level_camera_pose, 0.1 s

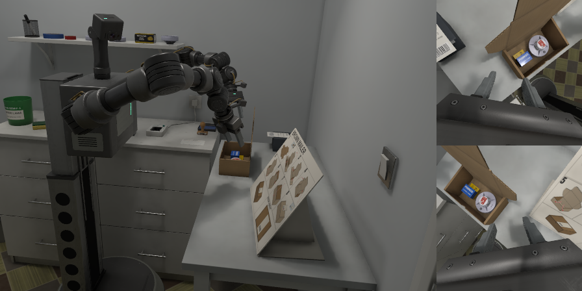R 83 436 1262, 35 87 36, 69 2 -73, 56. L 105 438 1641, 23 89 -39, -81 -4 -58, 56. Base. Camera 628, 1 34 94, 100 -4 0
R521609565535587536569502427056 L526609660523589461419496442056 B500500500

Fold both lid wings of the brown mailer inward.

R525610567530586542579502439056 L531609663518588456410497457056
